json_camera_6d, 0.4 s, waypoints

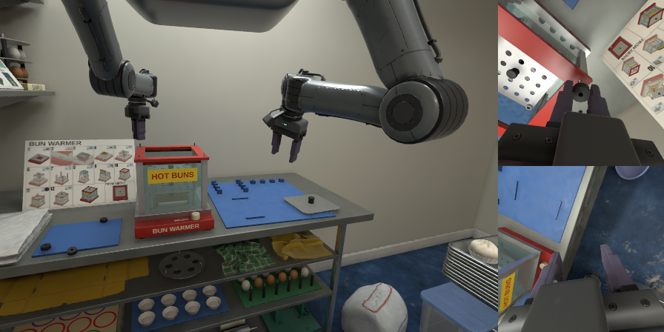R 110 -39 839, -8 83 56, 76 41 -51, 56. L -445 -120 1088, -5 97 24, -77 -19 61, 24. Base. Camera 482, 5 -97 -25
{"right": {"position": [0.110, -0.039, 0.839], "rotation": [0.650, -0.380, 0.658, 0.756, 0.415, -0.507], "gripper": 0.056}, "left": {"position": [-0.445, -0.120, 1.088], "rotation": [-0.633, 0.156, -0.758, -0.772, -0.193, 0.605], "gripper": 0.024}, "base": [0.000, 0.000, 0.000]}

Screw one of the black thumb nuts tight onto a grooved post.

{"right": {"position": [0.110, -0.039, 0.839], "rotation": [0.654, -0.383, 0.653, 0.753, 0.421, -0.506], "gripper": 0.056}, "left": {"position": [-0.445, -0.114, 1.091], "rotation": [-0.646, 0.152, -0.748, -0.762, -0.195, 0.618], "gripper": 0.000}, "base": [0.000, 0.000, 0.000]}
